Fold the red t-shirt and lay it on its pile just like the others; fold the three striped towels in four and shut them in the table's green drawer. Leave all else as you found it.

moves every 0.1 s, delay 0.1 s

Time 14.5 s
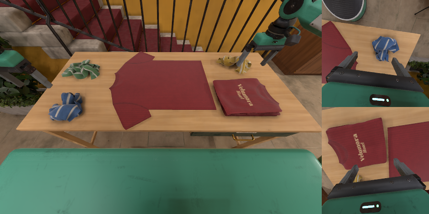C558 R604582360501600500401501490099e650539280 L379579324500600500401500512099e336551246 E500557

R490517492500483500495 L530518495500517500495
R490517491500483500500 L531519495500517500500
R490516492500483501494 L531518495500517499494
R490517492500483501500 L530518495500517499500e503499514
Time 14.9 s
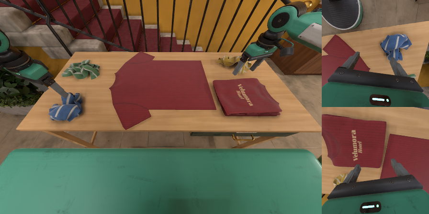C558 R600589358501600500405501468088e650541279 L391586323499600500406499534088e337552249 E500557

R490517492500483500495 L530518496500517500495e503498516
R490517491500483500500 L530518496500517500500e504500519
R490517492500483500495 L530518495500517499495e504501519
R490517492500484500500 L529517495500517499500
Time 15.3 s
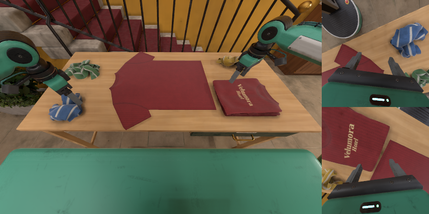C558 R596597355500600500417500444078e651544279 L404595321500600500418500557078e338551256 E500557

R490516492500483500494e500501501 L530518495500517500494
R490517492500483501500 L530519495500517500500
R490516492500483501495 L529518496500517499495
R490517492500483500500 L529518495500517499500
